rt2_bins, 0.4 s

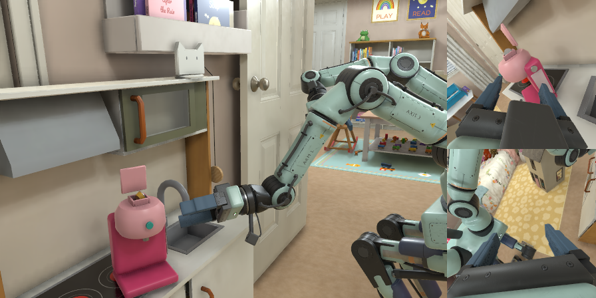R 281 177 254, -65 44 -62, 72 63 -30, 94. L 331 729 142, 46 88 -11, 62 -41 -67, 79. Camera -236 1169 464, 69 -68 -24, -71 -71 -2

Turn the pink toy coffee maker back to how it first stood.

0 128 128 128 128 128 128 0 111 139 135 191 198 86 60
